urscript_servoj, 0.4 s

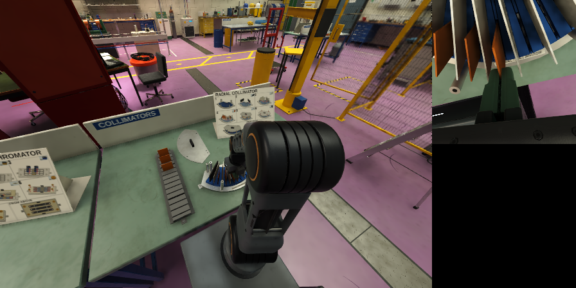R joints 25 -1 140 0 41 -17, 312 -119 104, 1 -1 -100, -15 -99 0, 1. Torso joints 494. Base. Camera 13 130 675, 63 -32 -71, -45 -89 0
servoj([0.4405, -0.0235, 2.4480, -0.0036, 0.7085, -0.2918])
rq_move(253)
set_torso([0.494])
set_base([0.000, 0.000, 0.0000])

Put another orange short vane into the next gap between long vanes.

servoj([0.4407, 0.0008, 2.4459, -0.0034, 0.6950, -0.2921])
rq_move(254)
set_base([0.000, 0.000, 0.0002])
